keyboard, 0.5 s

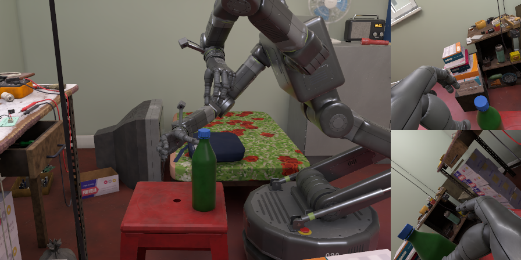R -39 392 1115, 51 0 -86, -86 -2 -51, 96, tips 15 -12 123, 21 105 124, 4 107 125, -13 107 122, -28 104 102. L 48 240 1082, -15 92 -36, -37 28 89, 58, tips 15 -11 124, 24 -83 126, 6 -84 125, -10 -40 66, -22 -39 60. Camera 996, 0 29 96, 100 0 0

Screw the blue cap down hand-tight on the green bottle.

R> r1 w1 L> d1 r1 w1
